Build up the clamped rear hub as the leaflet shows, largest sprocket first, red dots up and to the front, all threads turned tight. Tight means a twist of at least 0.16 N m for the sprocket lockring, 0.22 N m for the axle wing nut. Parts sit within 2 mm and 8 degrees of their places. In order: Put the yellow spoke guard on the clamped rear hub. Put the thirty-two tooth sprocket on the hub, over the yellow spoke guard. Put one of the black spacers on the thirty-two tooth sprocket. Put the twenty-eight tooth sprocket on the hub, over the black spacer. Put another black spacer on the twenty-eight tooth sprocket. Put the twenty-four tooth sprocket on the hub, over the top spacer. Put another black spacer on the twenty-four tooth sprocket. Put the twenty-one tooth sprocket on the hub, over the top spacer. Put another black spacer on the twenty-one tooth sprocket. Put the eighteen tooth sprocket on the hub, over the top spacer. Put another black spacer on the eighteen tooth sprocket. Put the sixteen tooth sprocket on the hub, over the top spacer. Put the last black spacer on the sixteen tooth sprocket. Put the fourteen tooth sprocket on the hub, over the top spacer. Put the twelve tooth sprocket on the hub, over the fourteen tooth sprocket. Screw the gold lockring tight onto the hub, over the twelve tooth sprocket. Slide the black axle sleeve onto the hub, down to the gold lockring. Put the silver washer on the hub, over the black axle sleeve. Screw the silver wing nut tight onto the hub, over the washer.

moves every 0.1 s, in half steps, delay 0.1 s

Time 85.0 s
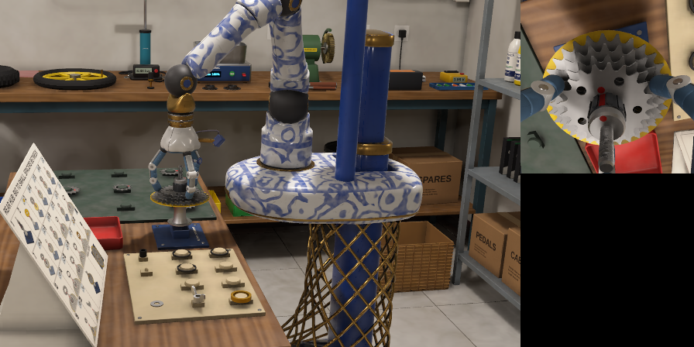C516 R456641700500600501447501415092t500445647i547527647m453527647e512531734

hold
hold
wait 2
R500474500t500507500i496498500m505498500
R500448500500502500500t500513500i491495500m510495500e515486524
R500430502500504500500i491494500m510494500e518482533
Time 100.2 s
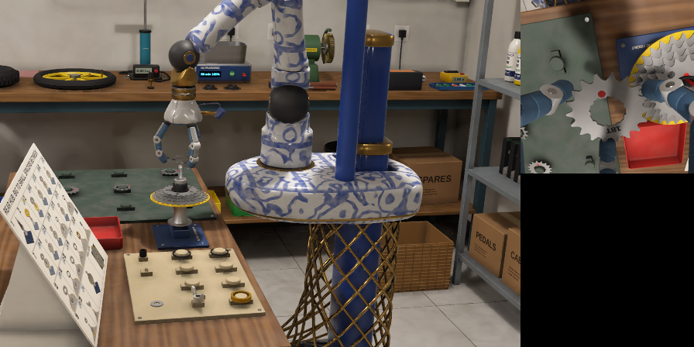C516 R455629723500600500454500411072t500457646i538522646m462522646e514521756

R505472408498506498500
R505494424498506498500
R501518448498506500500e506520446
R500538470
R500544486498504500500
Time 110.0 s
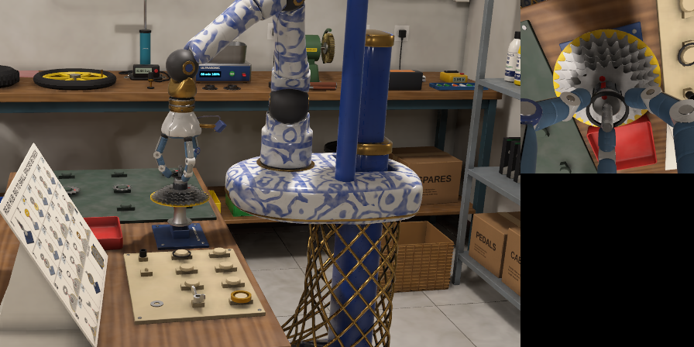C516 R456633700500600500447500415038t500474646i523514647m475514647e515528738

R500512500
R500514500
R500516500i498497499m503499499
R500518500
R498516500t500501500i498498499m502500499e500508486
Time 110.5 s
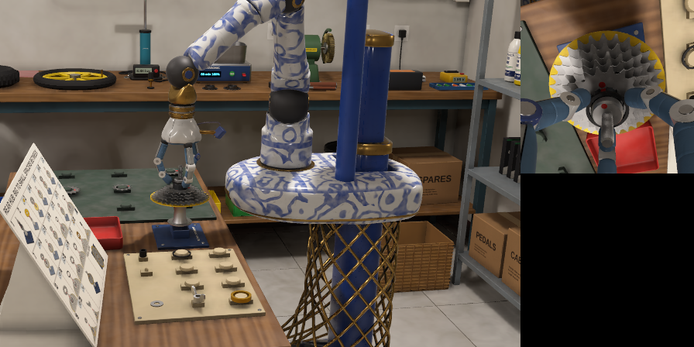C516 R456638700500600500447500415038t500474646i523513647m476514647e514529736

R500510500i499500500m501500500
Rt500499500i500501500m499500500
Ri501502500m498500500
Rt500498500i502502500m498501500
Rt500497500i503502500m497501500
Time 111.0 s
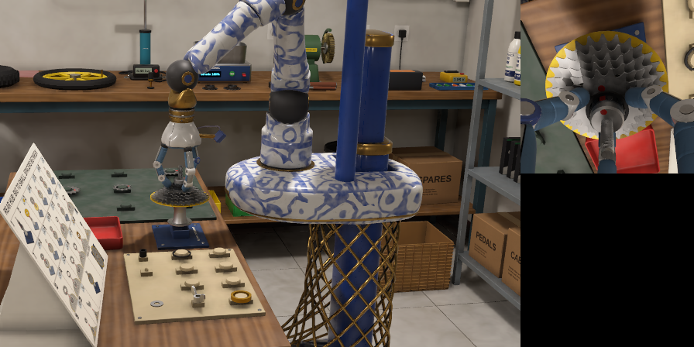C516 R456639700500600500447500415041t500472647i524514647m474515646e514530734

Rt500494500i506503500m496503500
Rt500493500
Rt500496500i503501500
Rt500499500
hold
hold
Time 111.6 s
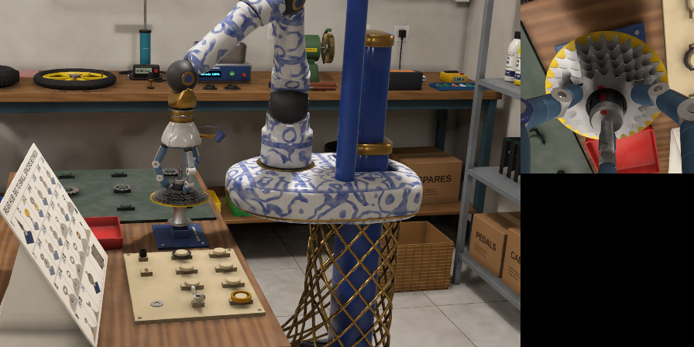C516 R456639700500600500447500415052t500466647i529517647m470517646e514530734

R500476502t500494500i505503500m494503500
R500450502t500489500i510506500m489506500
R500436502t500489500i510506500
R498436502500502500500t500493500
R489446509
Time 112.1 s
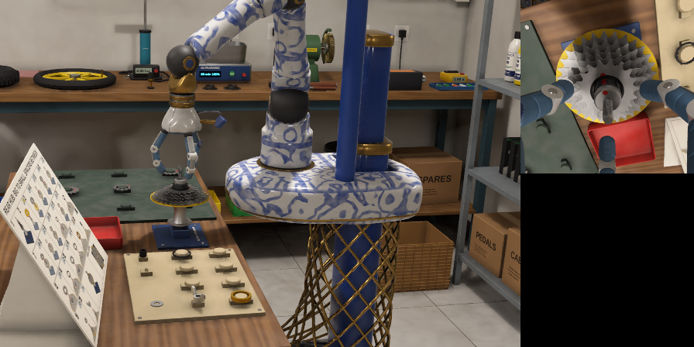C516 R456627701500600499446499416074t500455647i539522647m461523647e516526742

R479460517
R461484533
R443504545502502500500e480508485
R429520557e469514475
R425530562500502500500e457518474
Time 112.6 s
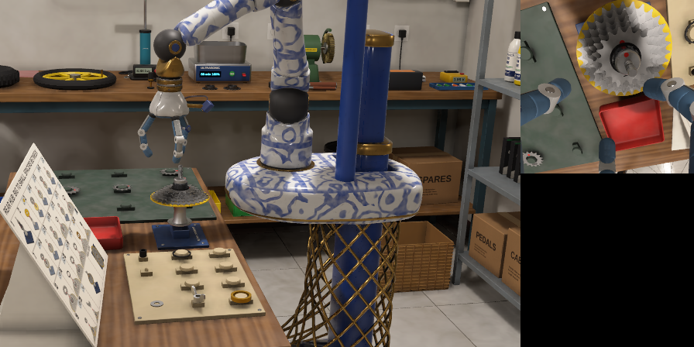C516 R445624710500600500445500416076t500454647i540523647m460523646e511527741

R420536566500502500500
R418540565500502500500
R420542564500502502500
R420542566500504502500
R422542566
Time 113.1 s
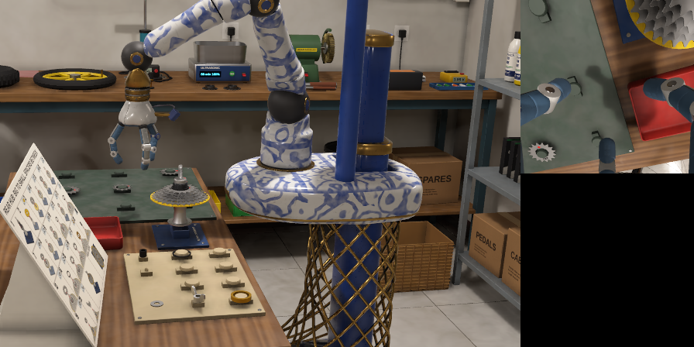C516 R424634727501600500443500418076t500454647i540523647m460523646e495534736

R422542566
R422542566500502502500e426542496
R422540564
R422542564500502502500
R420542566500504502500
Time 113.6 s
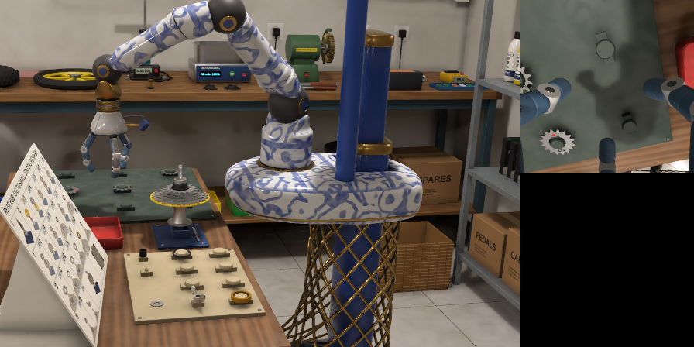C516 R403646744501600500442501418076t500454647i540523647m460523646e474545736

R420542564
R421540562
R422540564500502502500
R423540562
R434534553499502504500e447558533
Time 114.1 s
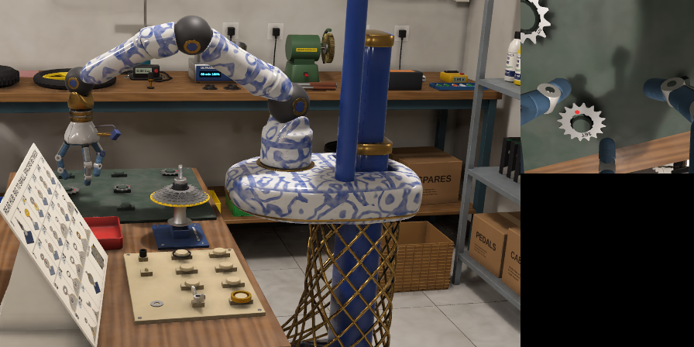C516 R383657761502600500440501420076t500454647i540523647m460523646e455561745

R445528545499502504500
R461520531
R475512519
R489504509
R496500501
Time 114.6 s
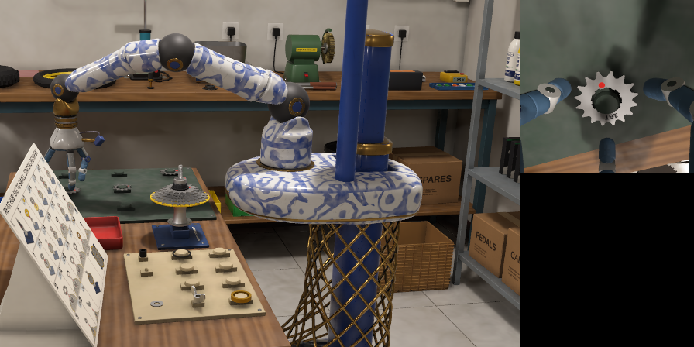C516 R374661769500600500440500420076t500454647i540523647m460523646e448570751

hold
hold
R498510500502502500500
R498520500
R498522500
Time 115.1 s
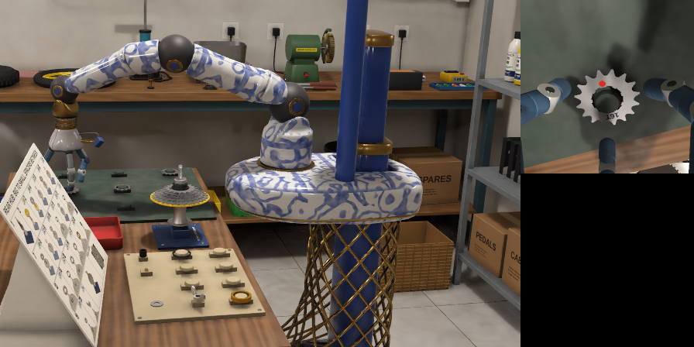C516 R373664769500600501439501421076t500454647i540523647m460523646e447571751

R500518500
R500516500
R500514500
R500508500
hold
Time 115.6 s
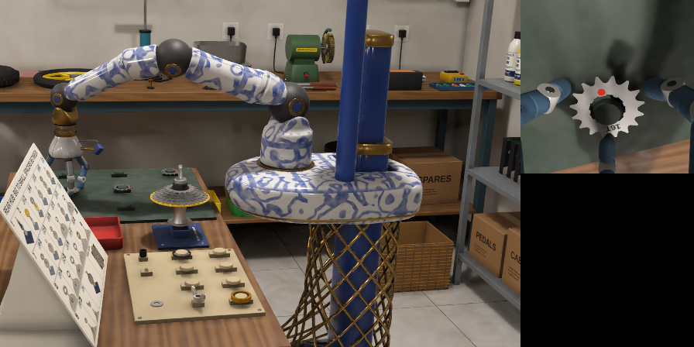C516 R373667769500600501439501421076t500454647i540523647m460523646e446573751

hold
R500500500t500503500i498499500m502499500
Rt500505500i496497500m504498500
Rt500505500
Rt500505500i496497500m504498500
Rt500504500i496498500m504498500
Rm502499500
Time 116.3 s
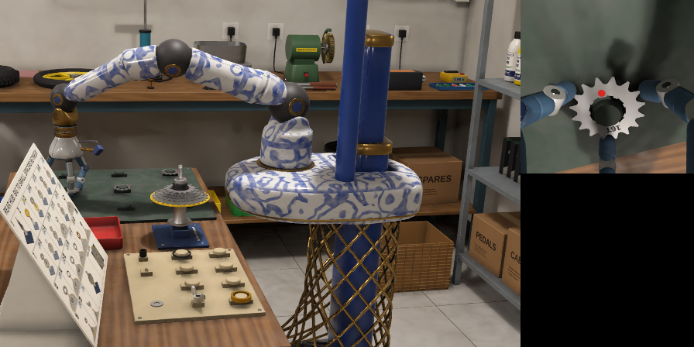C516 R373668769500600501439500421066t500460647i536520647m464521647e446573751

Rm502499500
R500492500
R500484500
R502478498
R509472493
R523462481500498500500
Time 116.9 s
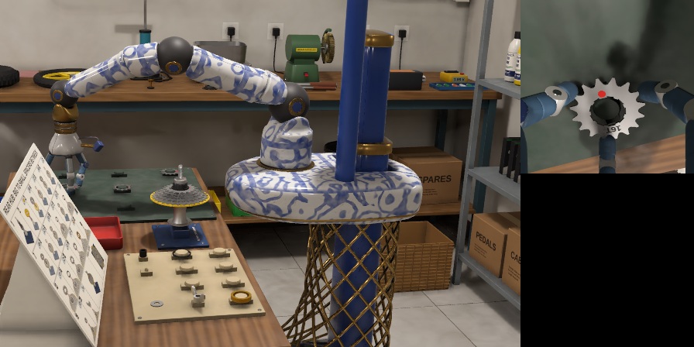C516 R374663768500600501439500421065t500461647i535520647m464521647e448570750

R539456469
R553456457e546448460
R560460450500498498500
R569460443
R575458440500498498500
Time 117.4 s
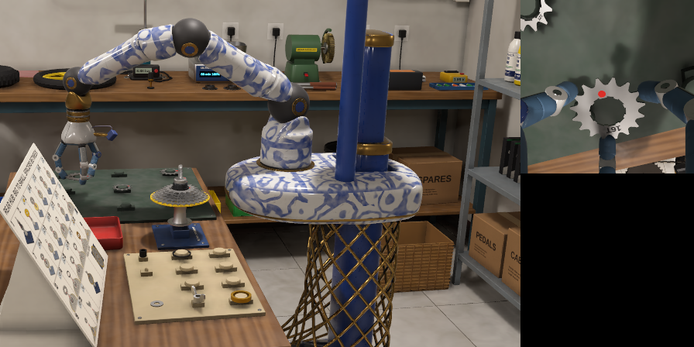C516 R388653757499600500440500420065t500461647i535520647m464521647e460556741

R578458436
R578458434500498498500
R578460436502496498500e576454474
R578458436e578456479
R578458436500498498500e574460488
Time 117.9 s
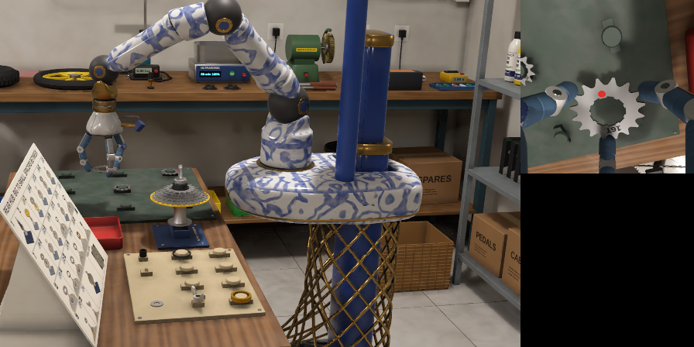C516 R408642740499600501442500418065t500461647i535520647m464521647e481541735

R578458436e573462496
R578460436500498498500
R578460436500498498500
R578458436500498498500
R578458436500498498500
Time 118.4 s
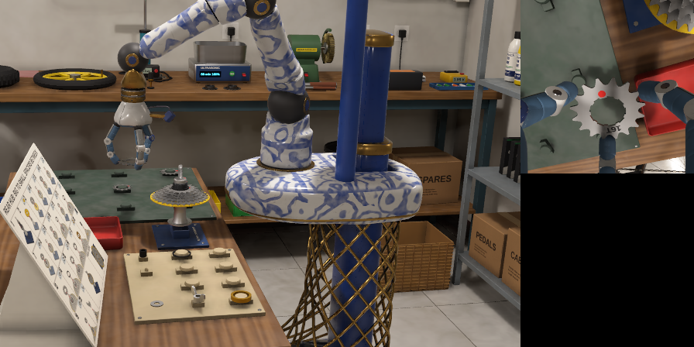C516 R428631723499600500443500418065t500461647i535520647m464521647e500531737

R578460436500496498500
R578462436e554480518
R578468436i498498499e550484515
R575476440500498498500e540488516
R564488448e529494510
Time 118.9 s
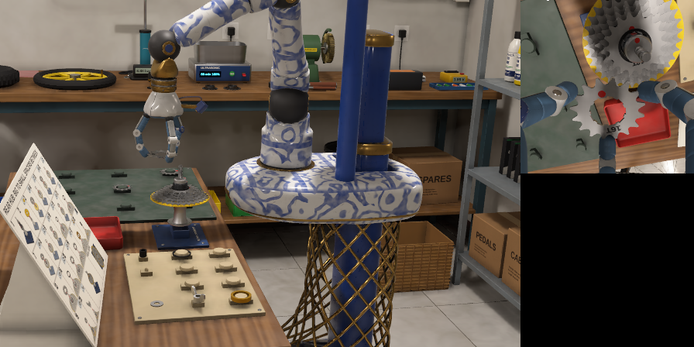C516 R449622706499600500445500416064t500461647i535520647m464521647e514526742

R548500460
R530522474498498498500
R514540488
R505544497
R500536498
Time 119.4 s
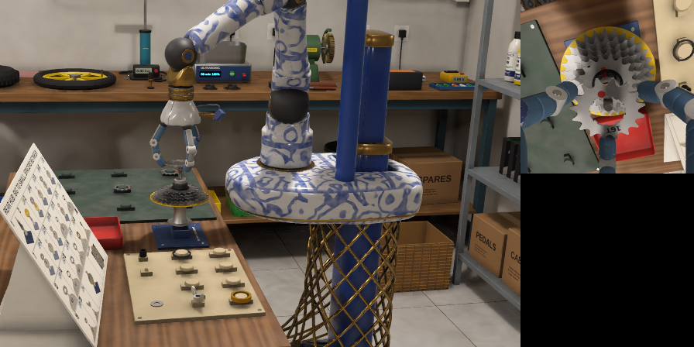C516 R456629700500600500446500416064t500461647i535520646m464521647e516528739

R500520502
hold
hold
hold
R500504498502498502500
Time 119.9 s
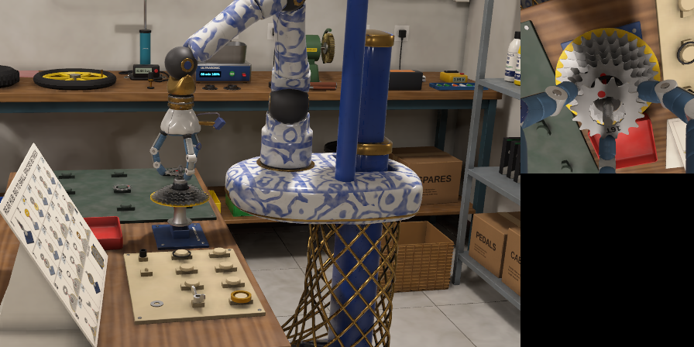C516 R456631701500600500446500416064t500461647i535520646m464521647e515528738

R500510498
R502512498502500502500
R502512500
R502512500
R500512500500500502500
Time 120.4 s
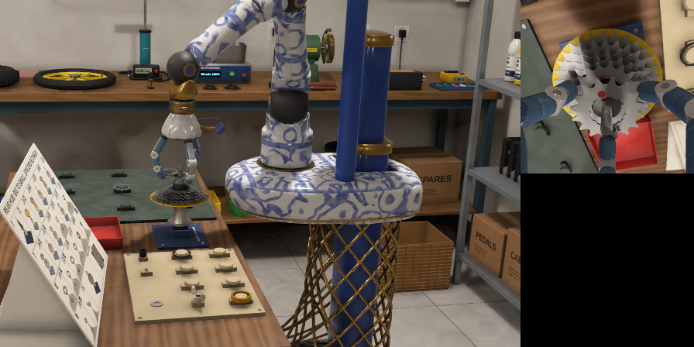C516 R456634700499600501447500415064t500461647i535520646m464521647e515529736

R500512502
R500514502
R498514500
R500516500i499499500
R502510500t500501500m501500500
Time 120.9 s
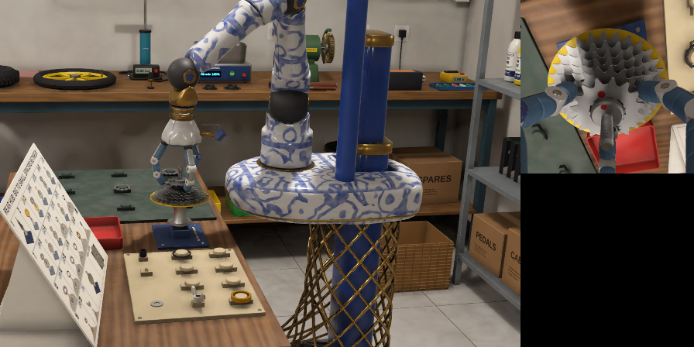C516 R456638700498600501447500415064t500461647i535519646m465521647e515530735

Rt500499500i500501500m499500500
Rt500498500i501501500m498501500
Rt500497500i502502500m498501500
Rt500496500i503502500m497502500
Rt500493500i505503500m495503500
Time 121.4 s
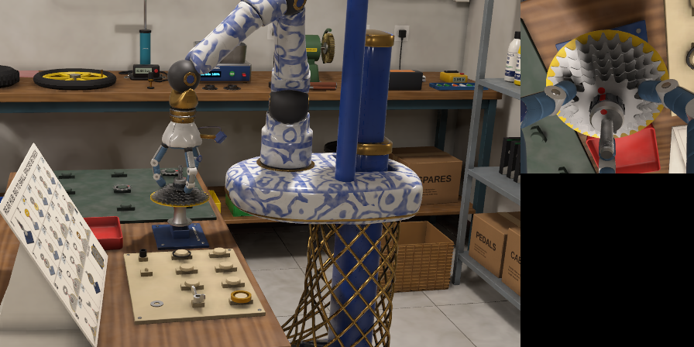C516 R456639700498600501447500415069t500458647i536521646m463522647e515530734

Rm496502500
hold
Ri502501500
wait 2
R500476500500502500500t500506500i495497500m505497500
R500452500t500511500i490494500m510495500e511488520
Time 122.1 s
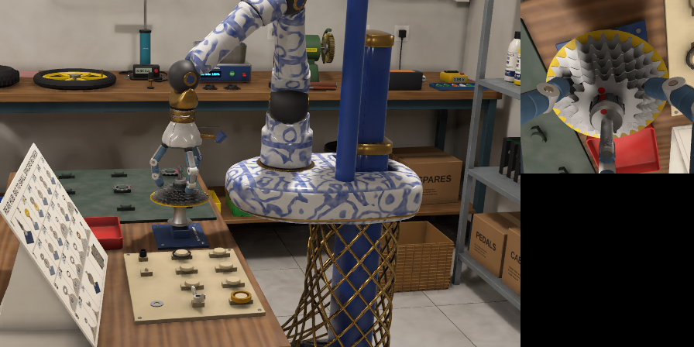C516 R456638700498600501446500416079t500453647i541523646m459523647e515530735

R500438502500504500500t500512500i490494500m511494500e513486526
R500438498500506498500t500502500i498499500m502499500e511486526
R501446490500506498500t500503499i497499499m503498499
R501460476500506500500t500504500i496498500m503498500
R504488454500508500500t500504499i497499499m503498499
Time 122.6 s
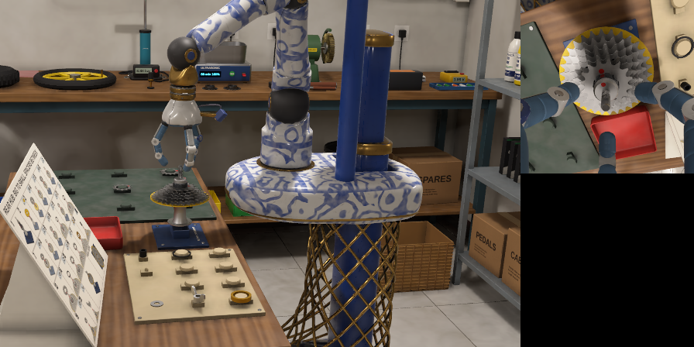C516 R456624699499600500443500418058t500463647i532518646m468519646e518527741

R507518436500508498500i499499500m502499500
R508546426500510498500t500501500
R508568426500512500500t500502500i499499500m502499500
R507582432498512500500t500501500m501499500e498552427
R507588436496512499500t500501500i498499500m502499500e496556431
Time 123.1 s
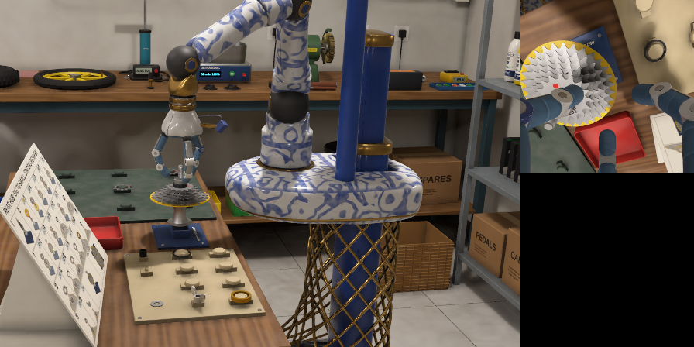C516 R458631684499600502436501423052t500467646i530517646m471517646e517534727

R507588438496512499500t500499500m500500501
R508588441496512499500
R505580448498510500500
R504568456498508500500i500500501
R504548468496506499500
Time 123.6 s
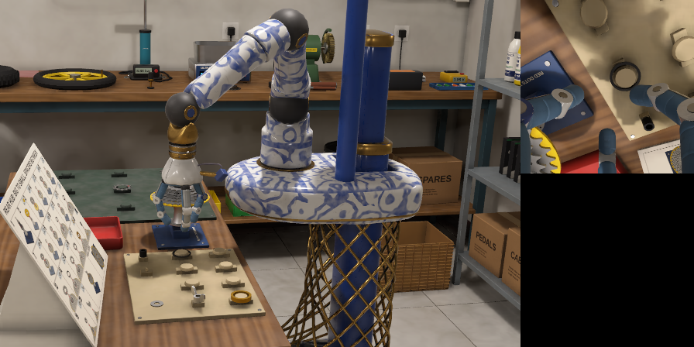C516 R459655667500600501428501430050t500467646i528516646m471517647e514552709

R503532478m500500499
R502516488498502500500
hold
hold
hold
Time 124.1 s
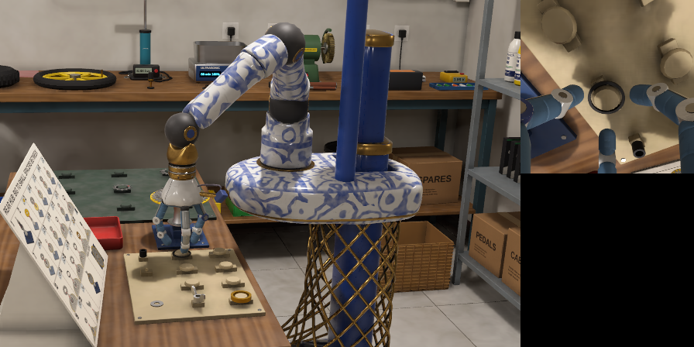C516 R460661663500600500426501432050t500467646i528516647m471517646e513556706

R498510502
R497520504
R499520504
R500518502
R500516500e503512492
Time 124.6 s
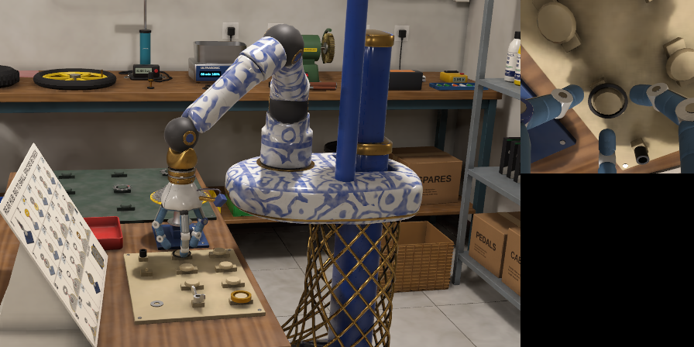C516 R460664663500600500426500432050t500467646i528516647m471517646e513557705

R500514498
hold
hold
R500500502
hold
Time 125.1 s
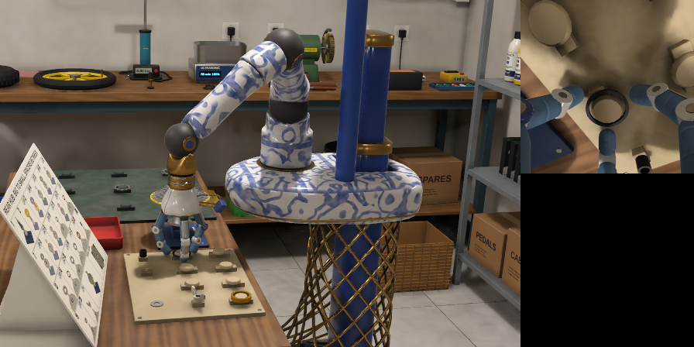C516 R460667663500600500426500432050t500467646i528516647m471517646e513559705

Rt500502500i497498499m502499500
Rt500508500i495497499m507496500
Rt500510500i495497500m509495500
Rt500504500i496498500m504498500
Ri500501500m501500500
Rt500501499i497499499m502499499
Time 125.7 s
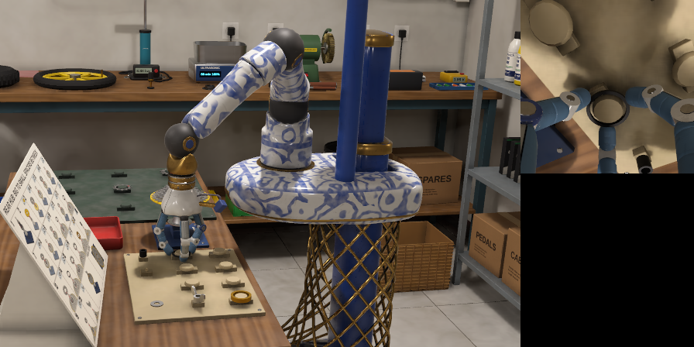C516 R460667663500600500426500432039t500473647i524514647m476514647e513559705

Rt500502499
R500492500
R500484500i498498499
R500476502
R499468504500498500500
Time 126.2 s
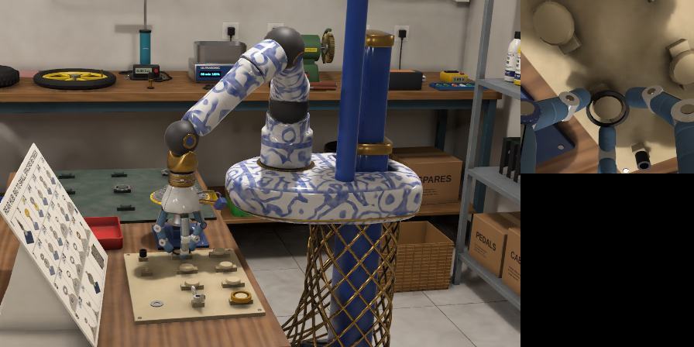C516 R460664663500600500426500432039t500473646i524514646m476514647e513557706

R499450508500496500500
R498432514500494500500
R497416524500490500500
R496404530500490500500e514450542
R495396536502490500500
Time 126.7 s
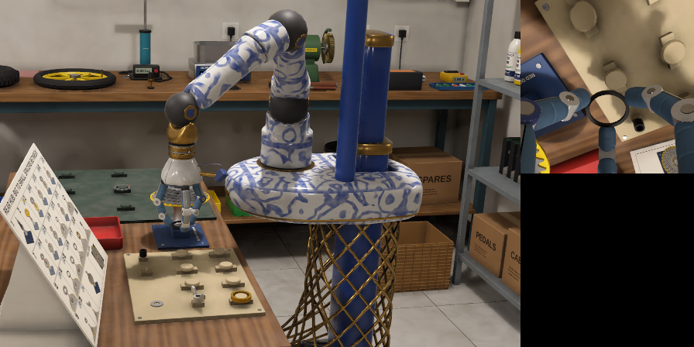C516 R459645668500600499431499428039t500473646i524513646m476514647e516546714

R496400542502488500500
R494408556502488500500
R490420571502488500500
R490444585502488500500
R489464593502490500500e503458567
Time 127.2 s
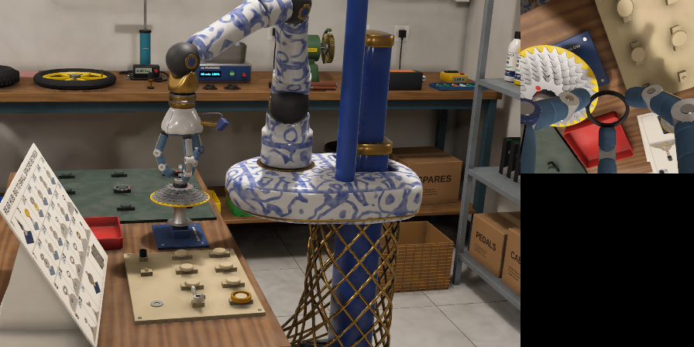C516 R457624684500600499439499421039t500473646i524513646m476514647e517532732

R490484585502490500500e502470555
R492502570502492500500
R493522550502494500500
R496538530502494498500
R498542514502494498500
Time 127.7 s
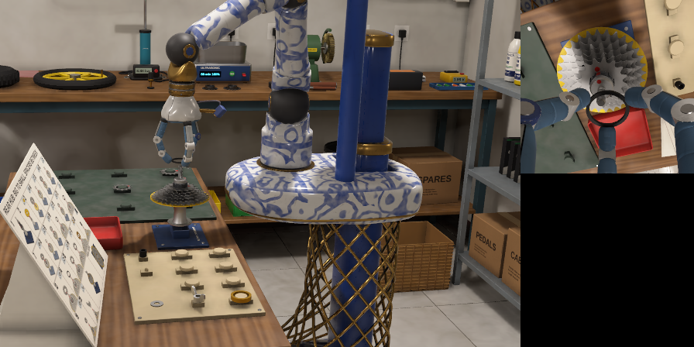C516 R456626700500600499445500417039t500473646i524513646m476514647e516527741

R499536504
R500522500
hold
R500500500
hold
